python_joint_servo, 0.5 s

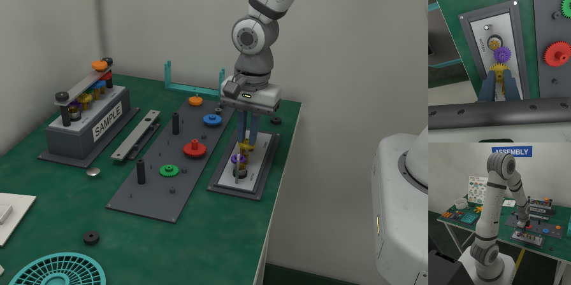R joints 13 25 133 0 22 86, 425 -85 71, 0 0 -100, 99 -16 0, 13. Torso joints 511. Base. Camera 307 709 568, 19 -82 -54, -97 -25 3
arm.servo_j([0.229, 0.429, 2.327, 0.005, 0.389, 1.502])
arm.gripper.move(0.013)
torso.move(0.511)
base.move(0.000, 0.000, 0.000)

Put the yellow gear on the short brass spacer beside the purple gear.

arm.servo_j([0.229, 0.455, 2.328, 0.005, 0.363, 1.493])
arm.gripper.move(0.000)
